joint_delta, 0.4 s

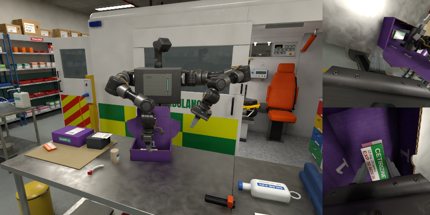R joints 92 -1 -117 84 -63 5 -94, 509 -18 32, 0 0 -100, 100 0 0, 49. L joints 107 55 -112 118 -51 18 -23, 462 241 185, 0 -49 -87, -1 -87 49, 0. Torso joints 835. Base. Camera 1543 139 586, -96 -8 -26, -8 100 -1

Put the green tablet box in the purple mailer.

R499499499498500500500516 L500500500500500500501500 B500500500
